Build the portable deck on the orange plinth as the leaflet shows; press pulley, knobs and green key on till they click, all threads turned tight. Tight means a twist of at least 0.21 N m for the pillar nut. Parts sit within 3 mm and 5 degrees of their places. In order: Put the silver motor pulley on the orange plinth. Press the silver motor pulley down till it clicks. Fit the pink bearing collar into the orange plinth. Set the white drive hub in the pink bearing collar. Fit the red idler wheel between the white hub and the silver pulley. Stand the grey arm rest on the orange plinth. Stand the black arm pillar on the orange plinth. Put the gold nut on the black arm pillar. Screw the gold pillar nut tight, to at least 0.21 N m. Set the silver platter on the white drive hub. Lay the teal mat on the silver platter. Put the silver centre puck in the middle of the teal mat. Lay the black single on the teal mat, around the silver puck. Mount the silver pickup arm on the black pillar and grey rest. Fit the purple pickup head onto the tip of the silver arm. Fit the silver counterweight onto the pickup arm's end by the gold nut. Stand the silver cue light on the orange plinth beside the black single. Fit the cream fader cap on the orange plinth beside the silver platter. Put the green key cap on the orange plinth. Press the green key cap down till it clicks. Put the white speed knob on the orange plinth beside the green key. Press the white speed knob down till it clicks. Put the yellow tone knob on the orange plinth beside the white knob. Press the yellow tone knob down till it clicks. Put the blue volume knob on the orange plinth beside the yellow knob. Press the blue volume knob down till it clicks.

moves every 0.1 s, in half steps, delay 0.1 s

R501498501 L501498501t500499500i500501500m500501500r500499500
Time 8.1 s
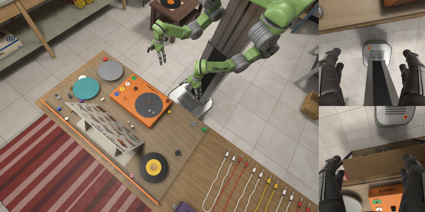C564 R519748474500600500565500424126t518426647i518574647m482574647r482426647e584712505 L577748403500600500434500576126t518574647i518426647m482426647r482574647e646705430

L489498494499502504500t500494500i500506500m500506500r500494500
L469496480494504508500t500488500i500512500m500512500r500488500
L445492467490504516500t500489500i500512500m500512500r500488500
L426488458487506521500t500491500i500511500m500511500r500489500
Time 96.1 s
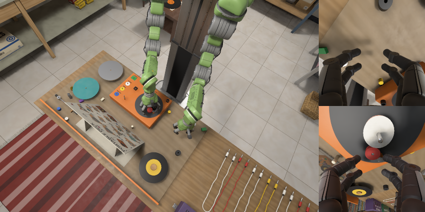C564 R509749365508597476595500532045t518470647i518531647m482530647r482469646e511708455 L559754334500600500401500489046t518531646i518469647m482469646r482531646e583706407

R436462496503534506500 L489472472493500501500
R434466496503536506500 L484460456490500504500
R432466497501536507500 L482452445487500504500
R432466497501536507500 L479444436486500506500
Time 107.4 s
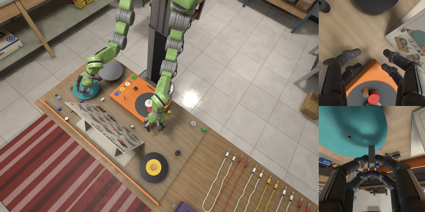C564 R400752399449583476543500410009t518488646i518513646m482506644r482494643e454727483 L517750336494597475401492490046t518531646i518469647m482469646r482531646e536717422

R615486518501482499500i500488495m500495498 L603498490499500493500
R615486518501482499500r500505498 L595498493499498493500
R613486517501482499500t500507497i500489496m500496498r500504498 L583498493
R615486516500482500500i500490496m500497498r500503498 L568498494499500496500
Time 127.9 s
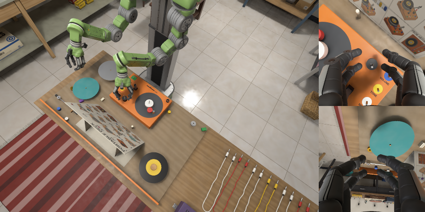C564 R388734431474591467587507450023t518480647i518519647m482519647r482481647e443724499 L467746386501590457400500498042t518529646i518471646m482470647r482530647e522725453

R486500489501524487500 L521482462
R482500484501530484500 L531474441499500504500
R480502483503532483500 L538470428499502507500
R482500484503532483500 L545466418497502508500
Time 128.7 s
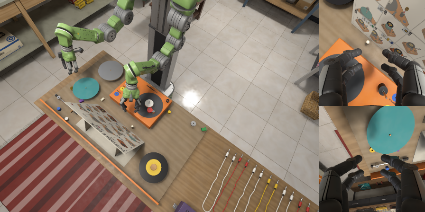C564 R381734425483596478560493421039t518472647i518527647m482527647r482473647e434716490 L480735358493589455400493500042t518529646i518471646m482470647r482530647e523721441

R482500484503532486500 L549460411496500507500
R482500484504532487500 L547460414496502507500
R480500486506534489500 L545462418496502507500
R480500486506534489500 L542466426496502507500
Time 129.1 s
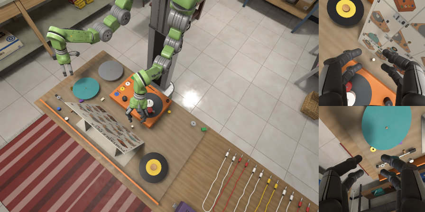C564 R377735422488598485539491408039t518472647i518527647m482527647r482473647e429710484 L490728340489588454401488501042t518529646i518471646m482470647r482530647e525715428

R482498487506534489500 L537470435
R482498487504534490500 L530474448496500504500
R482500487506534492500 L521480462499500504500
R480500486507534490500 L513488479
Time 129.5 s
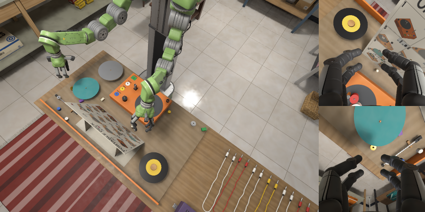C564 R372735418493599492515493401039t518472647i518527647m482527647r482473647e424702479 L497722326485587453401484502042t518529646i518471646m482470647r482530647e528709419

R479500487507532490500 L506494494499500501500
R479500487507532493500
R483500489506532494500
R490496493503520497500
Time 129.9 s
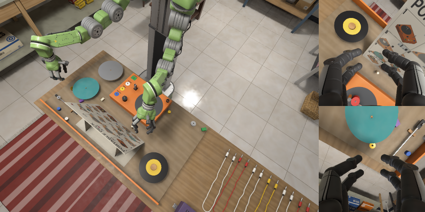C564 R368736415499600500491499400039t518472647i518527647m482527647r482473647e419692474 L498722324484587453401483502042t518529646i518471646m482470647r482530647e529708416

R497496500501508499500
hold
hold
hold
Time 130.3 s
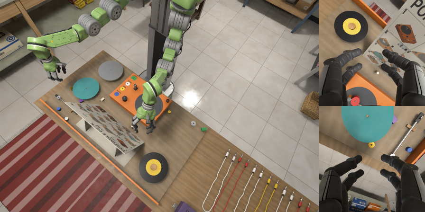C564 R367736414500600501485501401039t518472647i518527647m482527647r482473647e417687472 L498721324484587453401483502042t518529646i518471646m482470647r482530647e529708417

hold
R503498506
R504498507 L499498504
hold
hold
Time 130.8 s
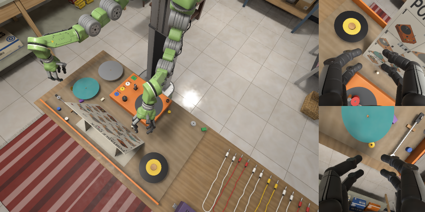C564 R367736414500600501485501401039t518472647i518527647m482527647r482473647e417687472 L498722324484587453401483502042t518529646i518471646m482470647r482530647e529708417

hold
R501502504 L500500503
R501514504e500510500 L500512503e497518494
R503530506e500528500 L500530503e497534494
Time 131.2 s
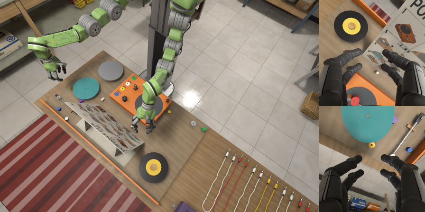C564 R367736414500600501485501401039t518472647i518527647m482527647r482473647e417688472 L498722325484587453401483502042t518529646i518471646m482470647r482530647e528708417

R503546506e500542500 L501546501e499546499
R501554504e500546500 L501554501e499548501
R501552504e500546500 L500554503e500550500
R503548503e500544500 L500546503e499548499
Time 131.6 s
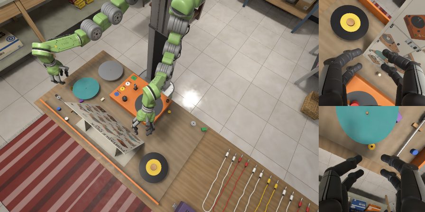C564 R367748415500600501485501401039t518472647i518527647m482527647r482473647e417698472 L498733325484587453401483502042t518529646i518471646m482470647r482530647e528719417

R503542503e499542499 L500540503e497546497
R503544506e500544500 L503542503e499546499
R503542506e500542500 L503544503e499544499
R501540504e500538500 L501540501e499542499
